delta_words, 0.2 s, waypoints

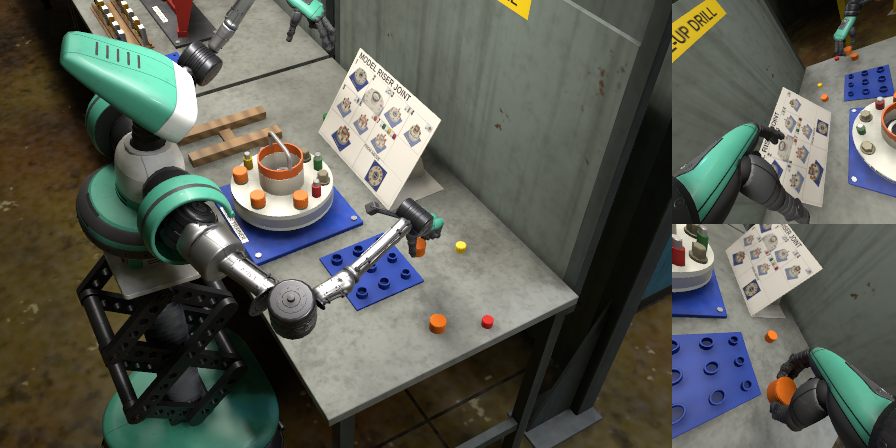R 186 1241 1194, 1 100 -1, 37 1 93, 32, tips 15 24 124, 24 70 125, 6 72 125, -10 43 56, -22 42 51. L -77 1011 1742, -1 100 0, -94 -1 35, 96, tips 15 12 123, 23 -106 124, 7 -106 125, -10 -40 66, -22 -39 60. Base. Camera 2220, 0 70 72, 100 1 0

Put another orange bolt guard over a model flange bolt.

R left 19 up 14 away 54 ccw 9 close 15t501515497i499494499m500491497r500500500l500500500 L away 1t501500500m500500500r500500500l500500500 B500500500
